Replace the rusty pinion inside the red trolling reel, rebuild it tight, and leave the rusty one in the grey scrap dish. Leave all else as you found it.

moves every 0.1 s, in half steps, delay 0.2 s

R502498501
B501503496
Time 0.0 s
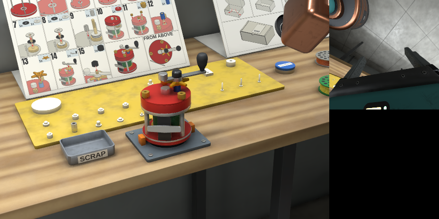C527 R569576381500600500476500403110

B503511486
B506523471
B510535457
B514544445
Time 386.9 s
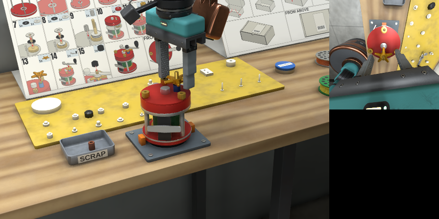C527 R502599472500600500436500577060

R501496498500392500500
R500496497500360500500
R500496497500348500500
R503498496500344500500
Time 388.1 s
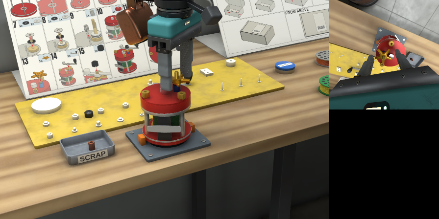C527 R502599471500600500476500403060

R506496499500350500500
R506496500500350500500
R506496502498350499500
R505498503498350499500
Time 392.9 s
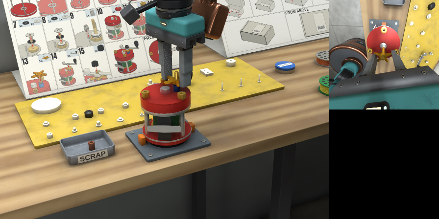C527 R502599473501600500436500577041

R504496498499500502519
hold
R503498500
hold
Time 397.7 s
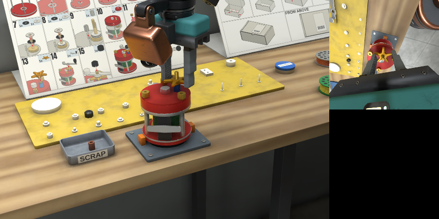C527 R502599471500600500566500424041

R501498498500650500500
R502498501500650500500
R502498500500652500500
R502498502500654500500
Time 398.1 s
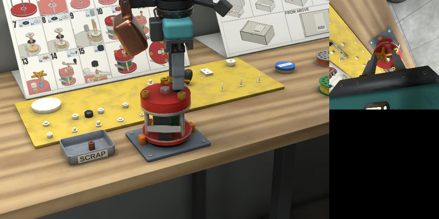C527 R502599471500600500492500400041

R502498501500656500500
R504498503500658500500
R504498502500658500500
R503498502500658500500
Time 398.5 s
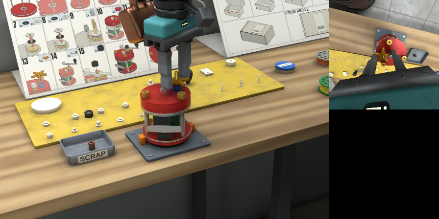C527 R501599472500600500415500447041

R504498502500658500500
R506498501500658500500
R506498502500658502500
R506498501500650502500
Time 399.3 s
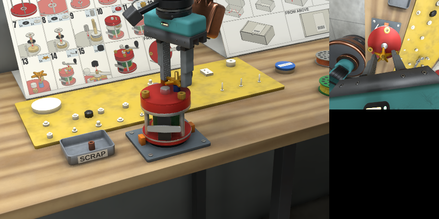C527 R502599472500600500433500574041

hold
hold
R504498498500498500519
hold
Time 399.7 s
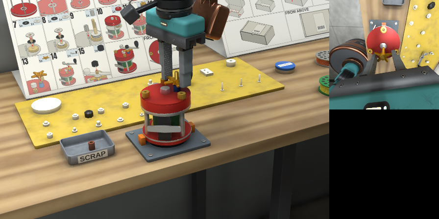C527 R502599472500600500437500577041

hold
R503496500
R502496501500492500500
R500496500500454500500
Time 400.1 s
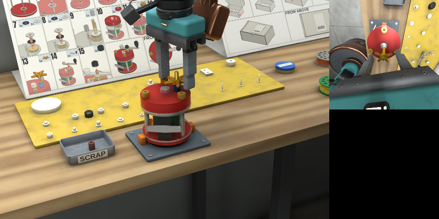C527 R502599472500600500436500577060

R501498498500408500500
R501498496500372500500
R502498496500352500500
R502496496500346500500
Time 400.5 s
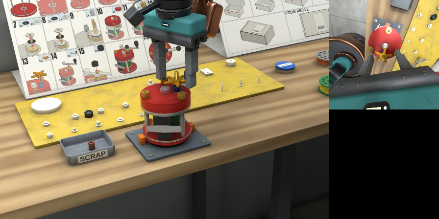C527 R502599472501600500413500549060

R503496497501344502500
R504496496500342502500
R504498496500342502500
R503498497500342500500
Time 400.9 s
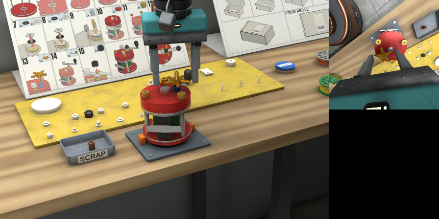C527 R502599472500600500408500460060

R504498498500344500500
R504498498500346500500
R506496498498348501500
R506496499498348501500
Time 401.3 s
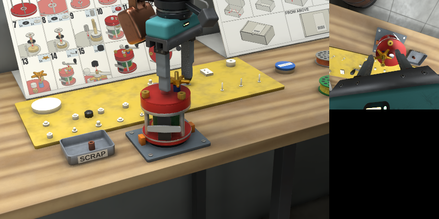C527 R502599471500600501468500405060

R506496501498350500500
R506498502500350500500
R506498503500350500500
R506498502500350500500
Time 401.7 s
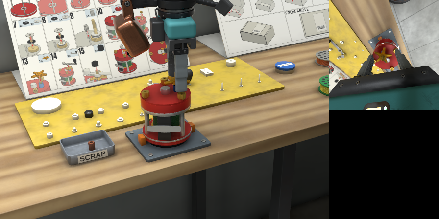C527 R502599471500600500537500407060

R505498503500350500500
R503498503500350500500
R502498503500350500500
R503496503500350500500
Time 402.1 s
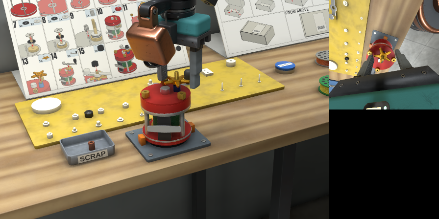C527 R503599472500600500592500461060

R503496504500350500500
R502496502500350500500
R500498502500348500500
R499498502500366500500
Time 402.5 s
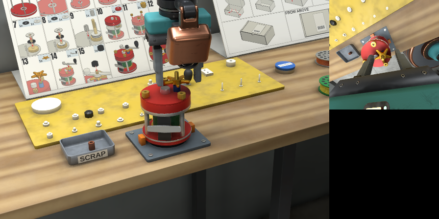C527 R503599472500600500588500548060

R501498503500408500500
R501498501500452500476
hold
hold
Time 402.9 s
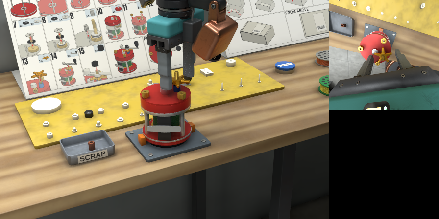C527 R502599472500600500554500584043

hold
R504496500500520500500
R504496500500564500500
R505496497500608500500
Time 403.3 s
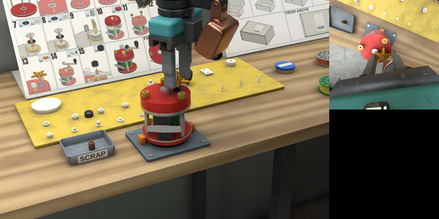C527 R502599472500600500555500584041

R505496496500636500500
R506496497500646500500
R505498496500648500500
R503498497500650500500
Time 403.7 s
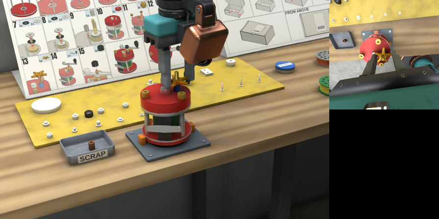C527 R503599472500600500593500537041

R503498496500650500500
R502498496500650500500
R502498498500650500500
R501496497500650500500
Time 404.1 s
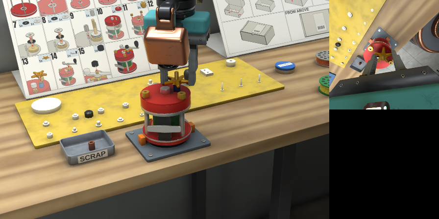C527 R503599471500600500587500450041

R500496497500650500500
R501498499500650500500
R501498498499650502500
R500498500499650502500
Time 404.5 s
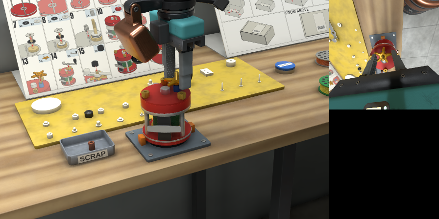C527 R502599471500600500535500406041

R500498500500652500500
R500496502500654500500
R500496502500656500500
R501496502500656500500
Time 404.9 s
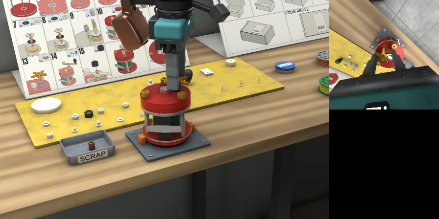C527 R502600471500600501456500410041

R502496503498658501500
R503496503499658502500
R504496502499658502500
R505496504500658500500
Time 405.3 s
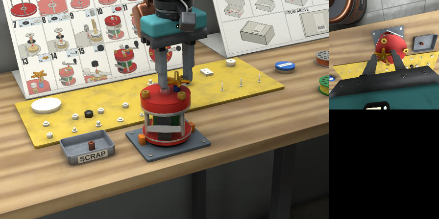C527 R501600472500600500404500472041

R506498502500658500500
R506498503500654500500
R505498502500620500500
R504496500500574500500
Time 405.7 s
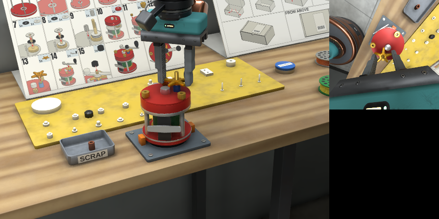C527 R501600472500600500420500561041

hold
hold
hold
hold
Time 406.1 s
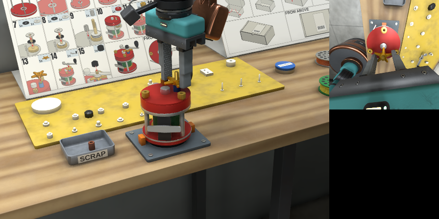C527 R502600472500600500436500577041

R503496500500500500519
hold
hold
R503498500
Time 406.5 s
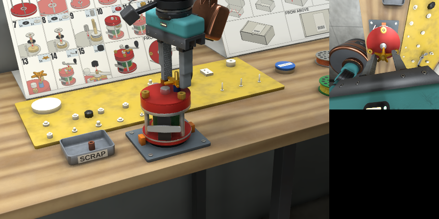C527 R502599472500600500436500577060

R503498500500496500500
R503498500500462500500
R501498498500416500500
R501498499500376500500
R502498496500354500500
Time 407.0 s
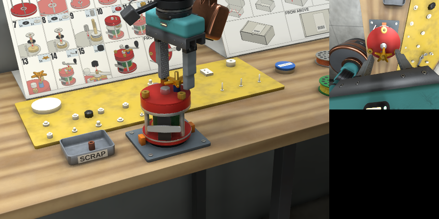C527 R502599472500600500430500572060

R502498496498346501500
R502496495498344501500
R503496495500342500500
R504496496500342500500
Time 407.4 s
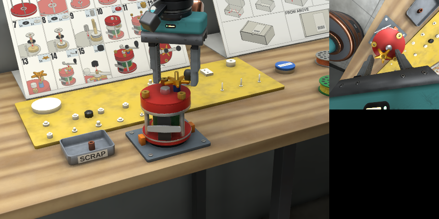C527 R501600472500600500400500505060

R505498497499342502500
R505498498499344502500
R506498499499346502500
R504496499500348500500
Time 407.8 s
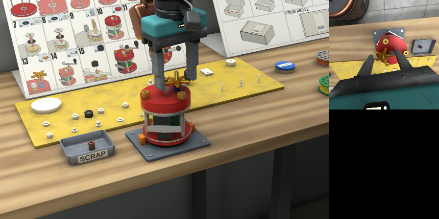C527 R502600471500600500430500429060

R506496499500348500500
R506498498500348500500
R506498500500350500500
R506498501500350500500
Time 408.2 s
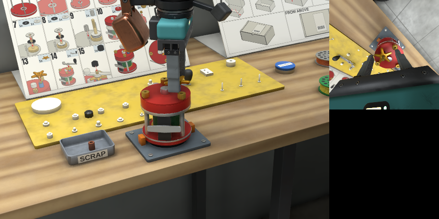C527 R502599471500600500504500400060

R505498504498350499500
R505498503498350499500
R503498503499350499500
R502496503500350500500
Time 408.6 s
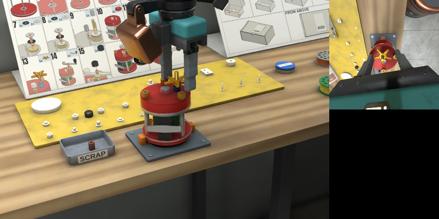C527 R503600471500600500574500433060

R502496504500350500500
R503496503500350500500
R502498504500350500500
R502498502500348500500
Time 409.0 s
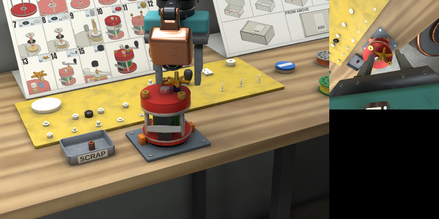C527 R503599472500600500600500507060

R501498503500360500500
R502498501500400500500
R501498501500444500476
hold
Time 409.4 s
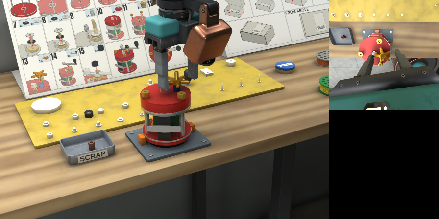C527 R503600472500600500561500579060

hold
hold
R503496501500512500500
R502496499500552500500
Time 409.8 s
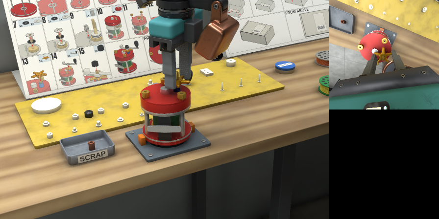C527 R503600472500600500553500585042

R503496498500594500500
R503496498500626500500
R503496497500642500500
R504496498500646500500
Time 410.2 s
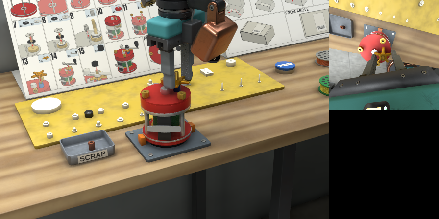C527 R503600472500600500575500566041

R504496497500648500500
R502496499500648500500
R502496498500650500500
R502496498500650500500
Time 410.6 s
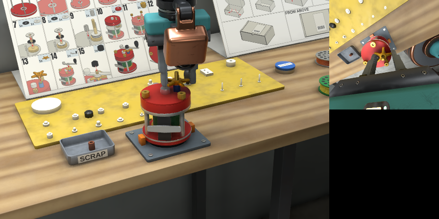C527 R503600472500600500600500496041

R502496499500650500500
R502496499500648500500
R501496499500648500500
R503496500500648500500
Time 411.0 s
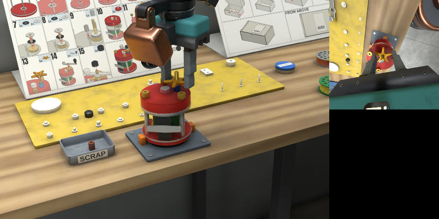C527 R502600471500600500567500426041

R502496501500650500500
R502496500500650500500
R502496500500650500500
R502496502500648500500
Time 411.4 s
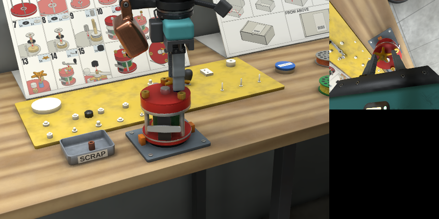C527 R502600471500600500485500401041

R503496501500648500500
R504496502500648500500
R504496502500648500500
R504496501500648500500
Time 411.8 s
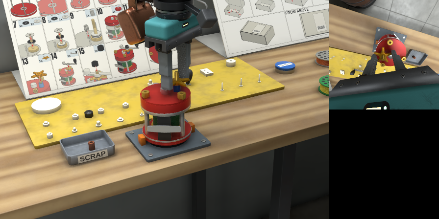C527 R501600472500600500426500433041

R504496502500650500500
R506496501500650500500
R506496500500650500500
R506496501500648500500
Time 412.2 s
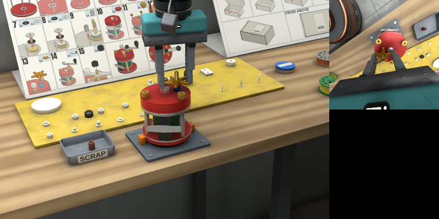C527 R501600472500600501400500506041

R506496500500636500500
R504496500500596500500
hold
hold
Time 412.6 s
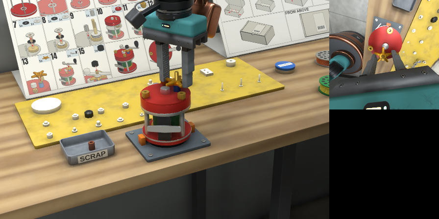C527 R502600473500600500431500573041

hold
hold
hold
R501496498499504502519
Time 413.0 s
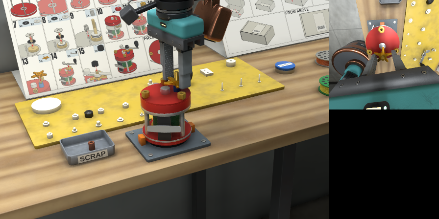C527 R502600473501600501442500582041

hold
hold
R503498499
R503492499
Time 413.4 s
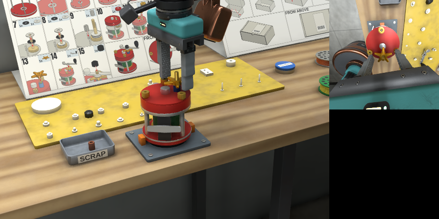C527 R502600472500600500443500583060

R503470499
R503452507500492500500
R501444527500464500500
R498454552499432502472
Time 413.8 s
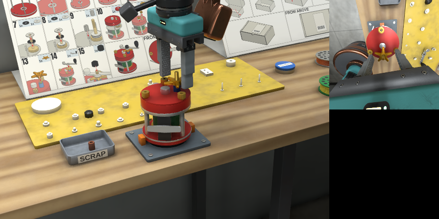C527 R502597472500600500443500582060

R495470574499400504500
R494484587499380504500
R495492590500370506500
R495496594501366506500
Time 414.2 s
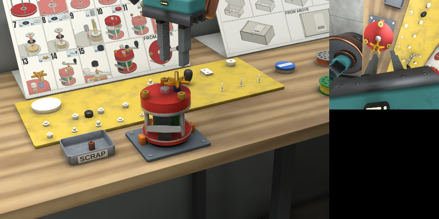C527 R501591482499600499414500551032

R493498595500366506500
R495498594501364508500
R492502594502364508500
R494508592505364509500
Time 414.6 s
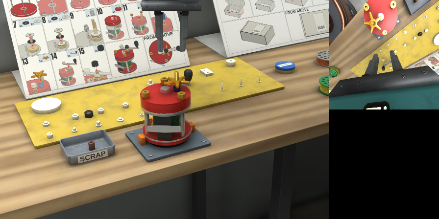C527 R499591496497600497402497482032

R493516592505364508500
R493526589505362510500
R495538584505360510500
R495554575506358511500
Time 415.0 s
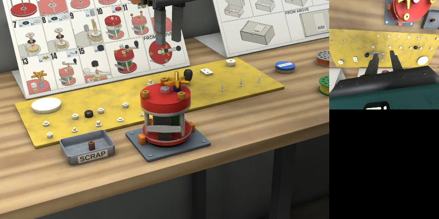C527 R498593510495600496438494421032

R496568563507360510500
R498580549507366510500
R499588532507382509500
R501582518505418508500
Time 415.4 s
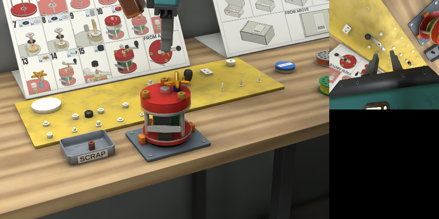C527 R497603521493600495508495400032

R502566509503454505500
R501542503
R502520501
hold
